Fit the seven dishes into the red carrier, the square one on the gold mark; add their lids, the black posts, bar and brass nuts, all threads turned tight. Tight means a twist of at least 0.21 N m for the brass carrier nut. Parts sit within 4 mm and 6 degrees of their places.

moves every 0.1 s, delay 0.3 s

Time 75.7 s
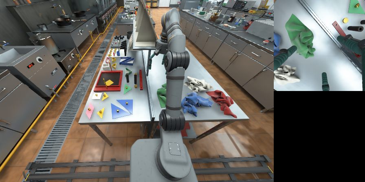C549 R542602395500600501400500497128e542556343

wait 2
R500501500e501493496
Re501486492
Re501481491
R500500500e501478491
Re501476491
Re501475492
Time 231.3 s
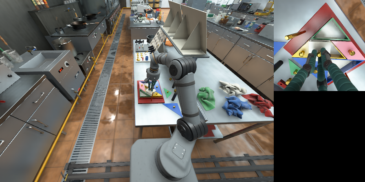C549 R531652390500600500400500497015e549561337

R500514500
R500508500
hold
R500501500
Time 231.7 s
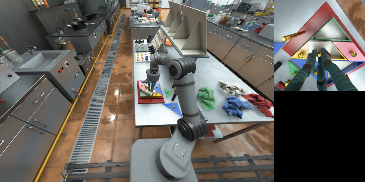C549 R531655390501600500400501497015e549563338

hold
hold
R500500500500500500518
hold
hold
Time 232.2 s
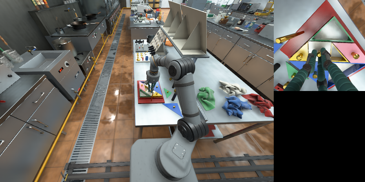C549 R531657390500600500400500497015e549563338

hold
hold
hold
R500492500500499500500
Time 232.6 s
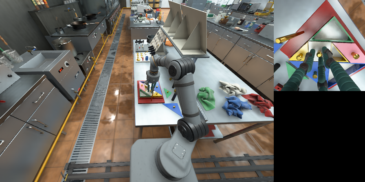C549 R531657390500600500400500497030e549563338

R502476501500498500500
R514467503500489500500
R534468506500474500500
R552483509499463501500
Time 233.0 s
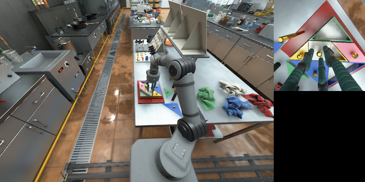C549 R531654390500600500400500496033e549563338

R560504510499459501500e532508505
R562522509499457500500
R559530507500456500500
R550529506500463500500
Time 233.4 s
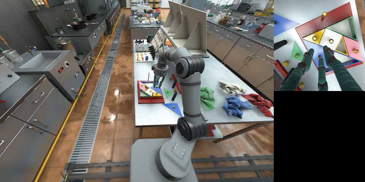C549 R547644393500600500410500457033e555559336

R537524503500476500500
R522515502501488500500
R510506501501496499500
hold
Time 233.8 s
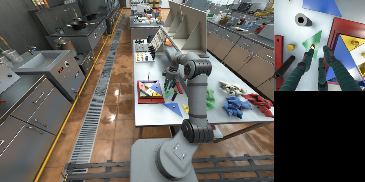C549 R570656396500600499447499415033e568565340

R499500500
R499500500500500500500
hold
hold
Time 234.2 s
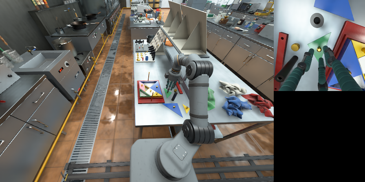C549 R574658396500600500453500412033e572567340

R500504500
R501508499
R502515499
R501519500501500500500
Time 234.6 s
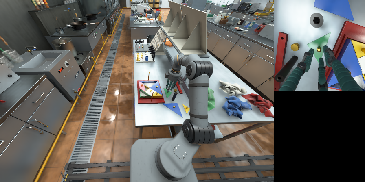C549 R574659396500600500453500412033e572567340

R500517500
R500510500
R500505500
hold
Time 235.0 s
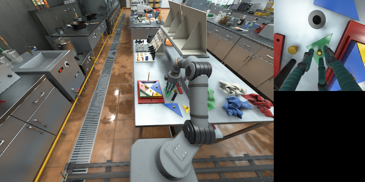C549 R574665396500600500453500412033e572569341

hold
hold
R500500500500500500474
hold
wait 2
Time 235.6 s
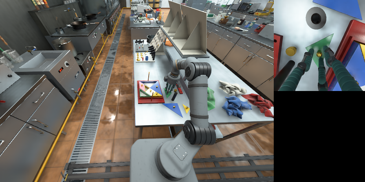C549 R574667396500600501453501412033e572570342

hold
hold
hold
hold
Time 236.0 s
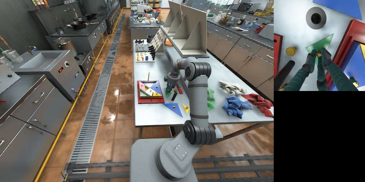C549 R574667396500600501453501412017e572570342

R500491500500502500500
R499475500500504500500
R494459499500514500500
R485448497500530500500
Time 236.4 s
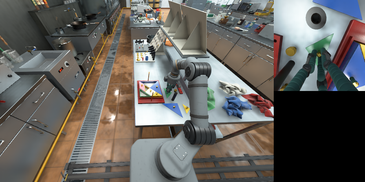C549 R574667396500600501453501412015e572570342

R475448495499542500500
R465454494499548500500e481486491
R457465493499551499500
R451475491499552500500
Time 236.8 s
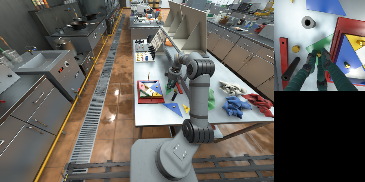C549 R571652395500600501434501425015e570563338

R446484491499552500500
R444492490500551500500
R444500490500551500500
R445508490500551500500
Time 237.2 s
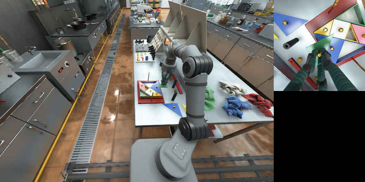C549 R554636392500600501401500489015e561557334

R448518491500551500500e476506502
R453530492500551500500
R465534493501542501500
R480532496501526501500
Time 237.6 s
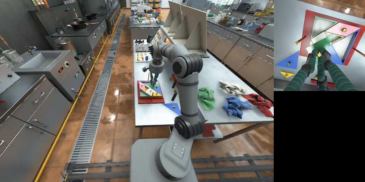C549 R530635389501600500420500560015e548556333

R492523498501512501500
R498511500500505501500
hold
hold
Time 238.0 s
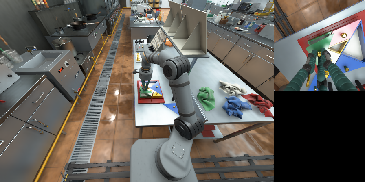C549 R515648386501600500467500595015e540560335

hold
R500503500
R500507500500500501500
R500511499
